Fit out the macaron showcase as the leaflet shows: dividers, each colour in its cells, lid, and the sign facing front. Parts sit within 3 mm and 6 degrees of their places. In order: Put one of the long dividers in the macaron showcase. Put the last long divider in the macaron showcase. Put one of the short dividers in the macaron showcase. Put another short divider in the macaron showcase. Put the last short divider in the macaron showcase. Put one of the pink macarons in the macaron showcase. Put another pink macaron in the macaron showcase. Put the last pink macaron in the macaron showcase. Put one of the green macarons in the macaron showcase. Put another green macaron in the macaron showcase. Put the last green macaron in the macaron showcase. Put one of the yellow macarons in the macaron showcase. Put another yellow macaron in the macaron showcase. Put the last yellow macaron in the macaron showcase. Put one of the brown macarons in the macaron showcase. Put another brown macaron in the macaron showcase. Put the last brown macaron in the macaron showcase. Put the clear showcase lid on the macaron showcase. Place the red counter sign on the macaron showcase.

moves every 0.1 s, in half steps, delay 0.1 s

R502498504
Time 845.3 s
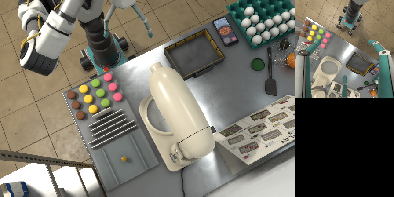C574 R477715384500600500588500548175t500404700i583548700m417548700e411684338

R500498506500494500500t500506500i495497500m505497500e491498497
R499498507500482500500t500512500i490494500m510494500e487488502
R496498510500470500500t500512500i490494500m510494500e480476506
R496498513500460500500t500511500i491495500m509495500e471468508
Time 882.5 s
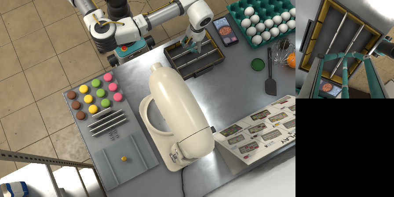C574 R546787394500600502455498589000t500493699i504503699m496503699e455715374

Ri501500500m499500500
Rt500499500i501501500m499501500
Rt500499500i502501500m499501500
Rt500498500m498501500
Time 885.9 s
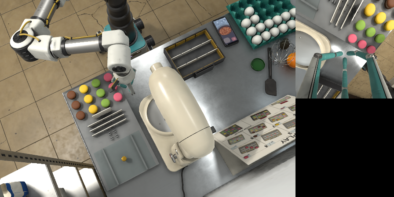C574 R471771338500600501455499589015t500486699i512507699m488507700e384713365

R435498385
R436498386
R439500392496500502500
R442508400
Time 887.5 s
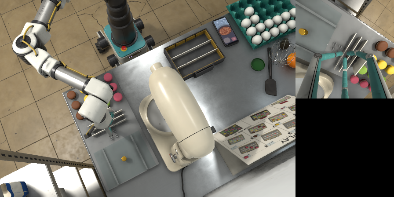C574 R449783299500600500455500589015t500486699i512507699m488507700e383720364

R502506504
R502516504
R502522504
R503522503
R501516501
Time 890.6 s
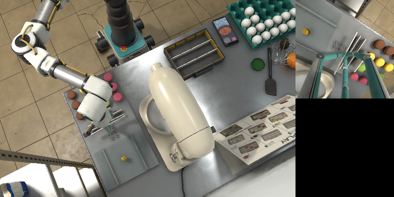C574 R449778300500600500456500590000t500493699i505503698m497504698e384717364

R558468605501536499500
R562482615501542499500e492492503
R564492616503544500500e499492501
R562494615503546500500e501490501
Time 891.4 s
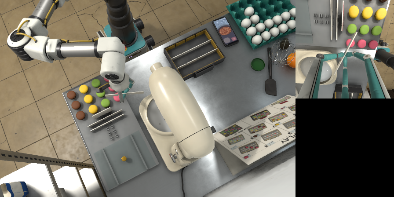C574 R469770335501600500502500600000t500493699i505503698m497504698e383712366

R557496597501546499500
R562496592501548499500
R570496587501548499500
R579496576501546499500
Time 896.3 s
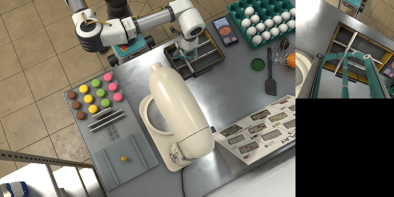C574 R537782381501600502592498539000t500493698i505503698m497504698e445708370

R500508506
R500510506
R502510504
R501510501e500502500
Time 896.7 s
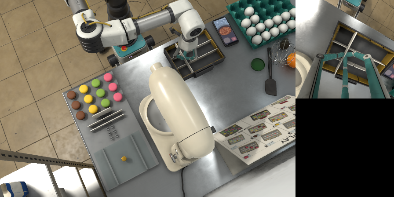C574 R537784381501600502592498539000t500493698i505503698m497504698e445709370

R501510501
R500508503
R500510503
R500510503
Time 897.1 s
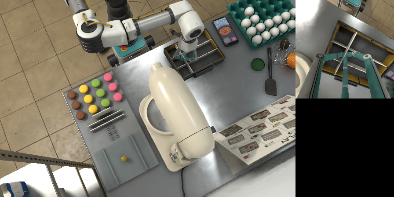C574 R537786381501600502592498539000t500493698i505503698m497504698e445709370

R500508503
R500504503
hold
hold
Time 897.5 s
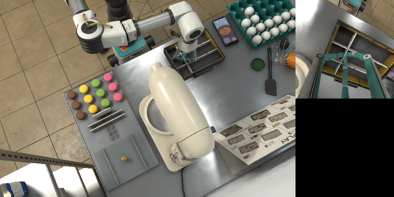C574 R537787381501600501592498539000t500493698i505503698m497504698e445710370

Rt500509497i489493495m511493495
Rt500499500i500500501m500500501
Ri501500500m499500500
Rt500499500i501501500m499501500
Rt500499500i501501499m498501499
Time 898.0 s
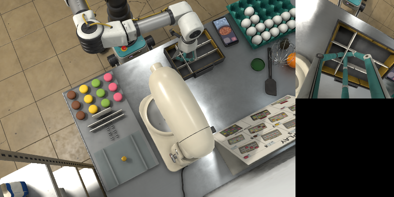C574 R537787381501600502592498539002t500491699i507504699m496505699e445710370

Rt500498500i502501500
Rt500496500i503501500m496501500
Rt500497500m497501500
Rt500499500i502501500m496501500
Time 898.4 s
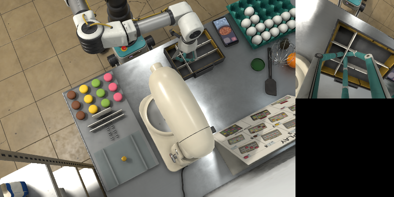C574 R537788381501600502592498539008t500488699i509505699m494506699e445710370

Ri502501500m496501500
Rt500499500
Rm497500501
hold
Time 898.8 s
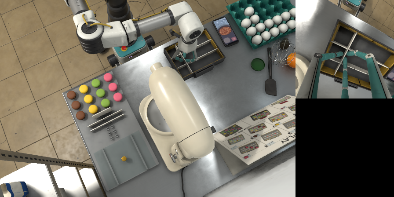C574 R537788381501600502592498539013t500487699i512507699m490507698e445710370

Rm497501501
Rm496501501
hold
R501494501
R501486501m495501501
R501472501
R500456503500498500500m497500501
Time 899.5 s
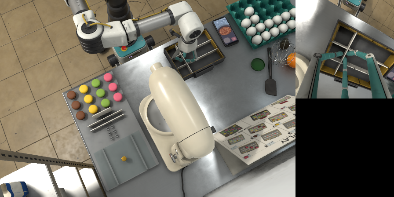C574 R537787381501600502592498539015t500486699i512507699m488507699e445710370

R490440499500494500500m501500500
R473428494500486500500t500500501
R446432482499476501500e450470489
R415446471499468501500m501499500e419476479
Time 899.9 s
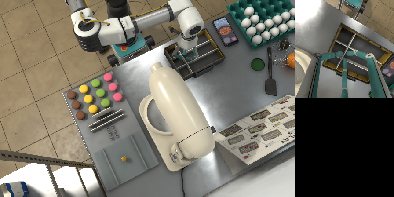C574 R536778380502600502591498542016t500486699i512507699m486508700e443706370

R394468462499460501500e397490473
R384482458501456501500e387506472
R384494458501456501500e389516476
R388498459500456503500e396518483
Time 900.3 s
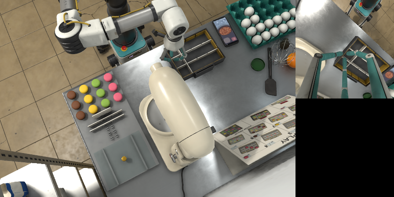C574 R519771373501600501579498561015t500486700i512507699m487507700e426703366

R392500460499454501500e401518490
R397498461499454501500e399518494
R401496460499454501500e401518498
R405498455499454501500e408520502
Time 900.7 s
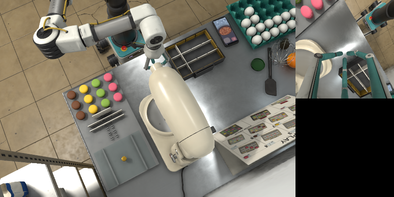C574 R499771366501600501559498581015t500486700i512507699m487507700e407706363

R413498447500454503500
R420498439500454503500
R427498429499454501500
R433498422499454501500
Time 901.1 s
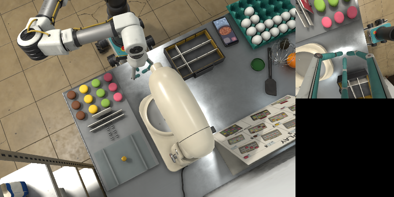C574 R483771356500600501534499594015t500486700i512507699m487507700e392709364

R437496415499454501500
R439496413499454501500e463512507
R437498412497454500500e462510509
R436498408497454500500
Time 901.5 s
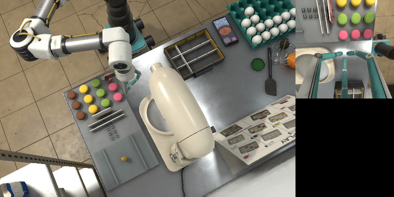C574 R471771341500600501507499600015t500486700i512507699m487507700e384713365

R434498403497454500500
R430498399499454501500
R430500399500458500500
R430502402499462499500e490510502
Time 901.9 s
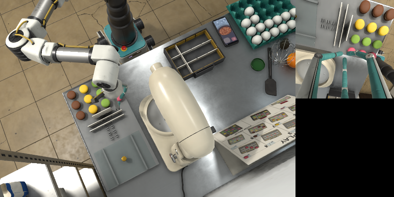C574 R459771324500600501479499598015t500486700i512507699m487507700e380715366

R440514415497466500500e493510502
R452526434497472500500e499512499
R469536457497482500500
R484540479
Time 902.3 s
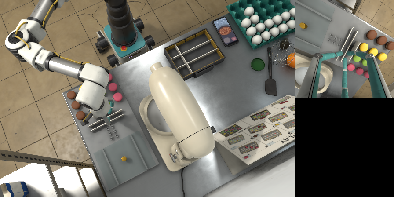C574 R448773308500600501458499591015t500486700i512507699m487507700e379716366

R494538495
R500532503499498501500
R500524503
R500516503
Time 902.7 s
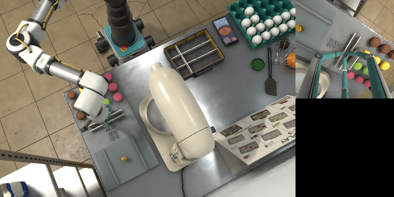C574 R446781305500600500455500589015t500486700i512507699m487507700e378719366

R500510503
hold
hold
hold
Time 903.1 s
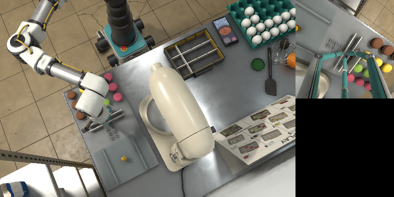C574 R446783305500600500454500589015t500486700i512507699m487507700e378721366

hold
hold
R502496504
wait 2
R503504503
R503514503
R503522503
R502522504
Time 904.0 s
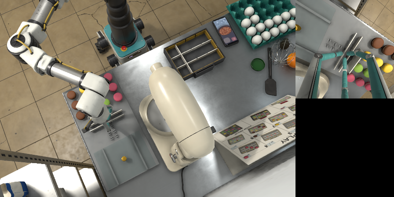C574 R446784305500600500454500589015t500486700i512507699m487507700e378721366

R502518504
R502512504
R500506503
hold
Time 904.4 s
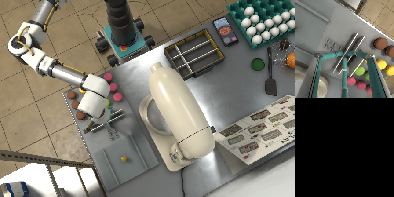C574 R446788305500600500454500589015t500486700i512507699m487507700e377723366

R500498503
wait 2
Rt500506500i497498501m505498500
hold
Rt500506500i496498500m505497500
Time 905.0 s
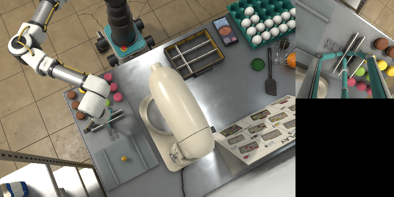C574 R446789305500600500454500589013t500488700i511506699m488506700e377723366

Rt500501500i495497500m505497500
Ri495497500m501499500
Rt500501499i495497499
Rt500507497i495497497m506496497
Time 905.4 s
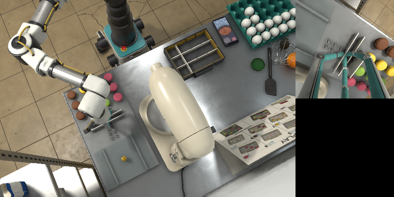C574 R446789305500600500454500589004t500490700i506504700m493504700e377723366

Rt500514495i487491493m516490493
Rt500520492i479486488m524486488
Rt500521492i477485488m523486488
hold
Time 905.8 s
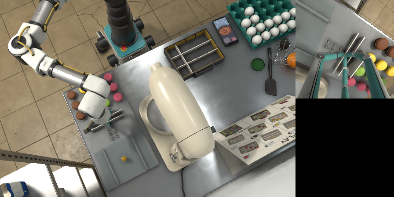C574 R446789305500600500454500589000t500493699i504503699m496503699e377723366

Ri478486489m523486488
Ri479486489
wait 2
R502490504
R502482504
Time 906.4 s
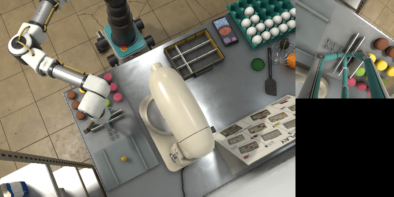C574 R446789305500600500454500589000t500493699i504504699m496504699e377723366

R502466504
R502454504
R502434504500502500500e508472500
R506424511500506500500e507468501
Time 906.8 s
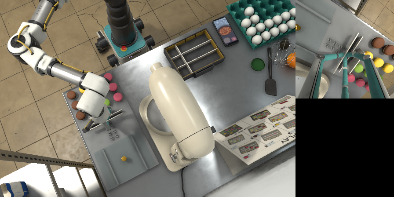C574 R446783305500600500454500589000t500493699i504504699m496504699e378721366

R524424539500514500500e507466501
R545440569500522500500
R563462594500528500500
R569480605501534499500
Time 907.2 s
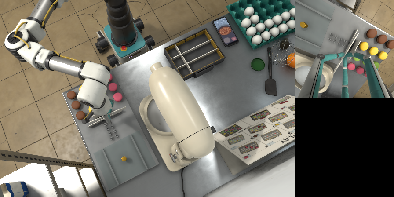C574 R451771312500600500463500593000t500493699i504504699m496504699e378716366

R573492609503538500500
R573494609503542500500e517488497
R573496609503544500500
R571496606501544499500
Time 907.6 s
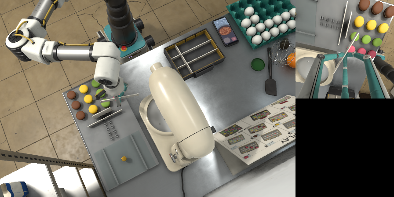C574 R464770331500600500486500599000t500493699i504504699m496504699e380714366

R569496605503544497500
R569496602503544497500
R569496596501546499500e541480494
R574496591501546499500
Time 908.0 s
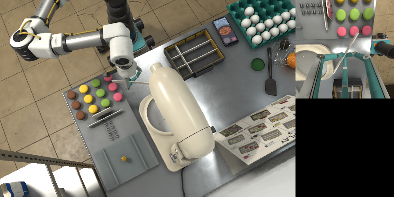C574 R476770349501600501513499599000t500493699i504504699m496504699e385712365

R581496580501546499500
R589496572501544499500
R598496559500544497500
R604496553500544497500e589482498
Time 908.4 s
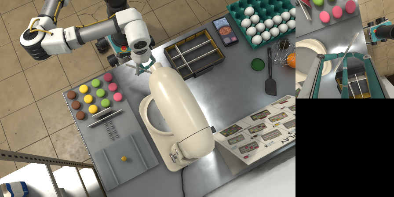C574 R491770362502600500539499592000t500493699i504504699m496504699e397708364

R609496550500546497500e598482503
R612496550500546497500e599480508
R614496551500544497500
R617496551500544497500
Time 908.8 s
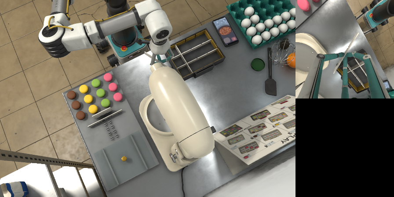C574 R510769370503600499563499578000t500493699i504504699m496504699e415704364

R619496551500542497500
R621496552500540497500e614488532
R615498552499536499500
R607498547499530499500
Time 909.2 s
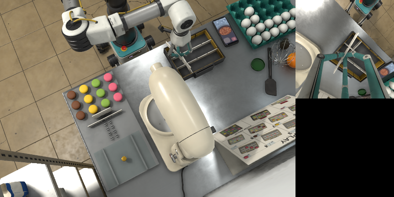C574 R531769379503600499581498559000t500493699i504504699m496504699e435702368

R591502540499524499500
R573508533500518497500
R550518525500512497500
R530526514
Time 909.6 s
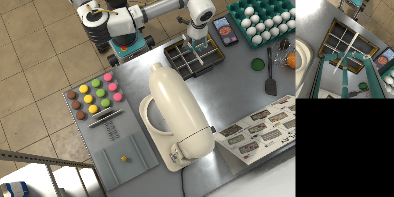C574 R547770385503600498588498547000t500493699i504504699m496504699e452701376

R514528508e509510503
R504524504499500499500e503506500
R502518504e500510497
R500514503e504510498
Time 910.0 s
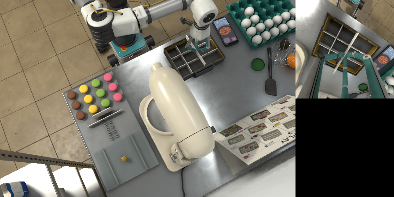C574 R550775387504600498589498545000t500493699i504504699m496504699e455703377

hold
Ri480485489
hold
hold
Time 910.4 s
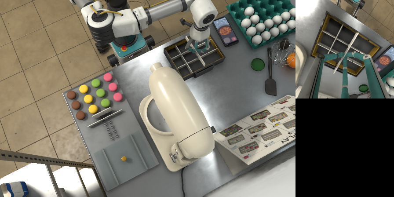C574 R550777386504600498589498546000t500493699i504504699m496504699e455704377

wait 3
R500504503499502501500
R500508503496504502500
R500510503
R502510504
R499508507499502501500
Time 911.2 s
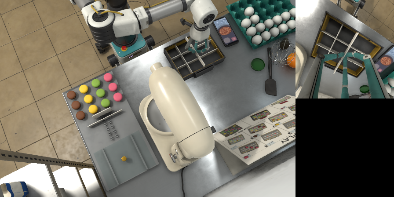C574 R550778386503600496590499544000t500493699i504504699m496504699e456704377

R497506509
R497504506501500501500
R500506503506500503500
R500508500
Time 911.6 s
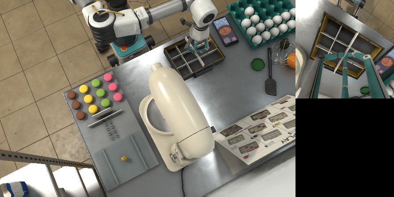C574 R549779387503600496590500544000t500493699i504504699m496504699e456705377

R503510500506500503500
R504506501
R506502503501500501500
R507502504
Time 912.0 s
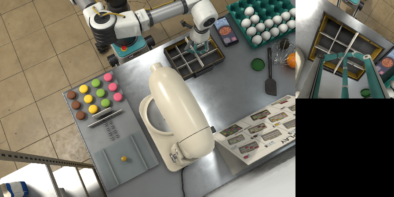C574 R549781387501600499590499544000t500493699i504504699m496504699e457707377

R506502505
R507500507
hold
R505498507
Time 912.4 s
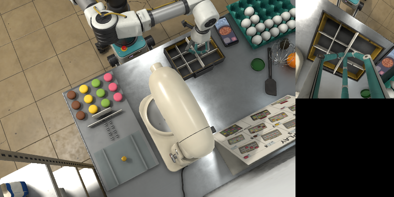C574 R550781387501600500590500544000t500493699i504503699m496504699e458707377

hold
R499500504
R496502502
R496504499
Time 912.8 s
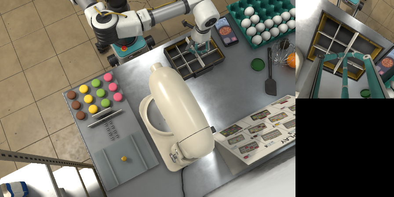C574 R550781387501600499590500544000t500493699i504503699m496504699e458707377

R497504497
R499506501
R500508503
R500510506
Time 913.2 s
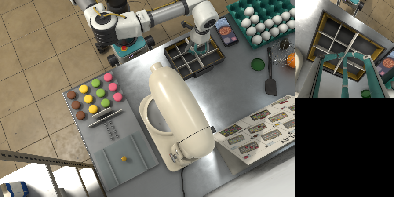C574 R550782387501600500590499544000t500493699i504504699m496504699e458708377

R500510506
R502510504
R501510501
R501510501
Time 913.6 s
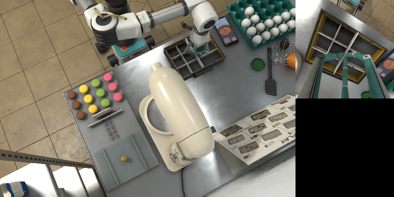C574 R550784387501600500590499544000t500493699i504504699m496504699e458709377

R501510501
R500510503
R500510503
hold
